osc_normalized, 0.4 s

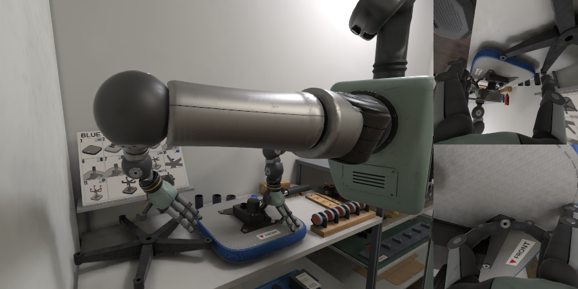R 434 -142 64, -1 -1 -100, -99 -12 1, 15, tips 0 -17 129, 23 98 134, 0 15 131, -23 95 135. L 523 291 223, 7 -54 -84, 99 13 0, 126, tips 0 76 145, 23 -74 147, 0 -74 147, -23 -74 147. Base. Camera -57 690 568, 69 -70 -17, -71 -70 -2

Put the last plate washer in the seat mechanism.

[-0.017, -0.077, 0.056, -0.002, 0.003, -0.056, 0.75, 0.000, 0.000, 0.000, 0.000, 0.008, -0.006, 0.000, 0.000, 0.000, 0.000, 0.009, -0.004, 0.000, 0.000, 0.000, 0.000, 0.000, 0.000, -1.00, 0.000, 0.000, 0.000, 0.000, 0.000, 0.000, 0.000, 0.000, 0.000, 0.000, 0.000, 0.000, 0.000, 0.000, 0.000]
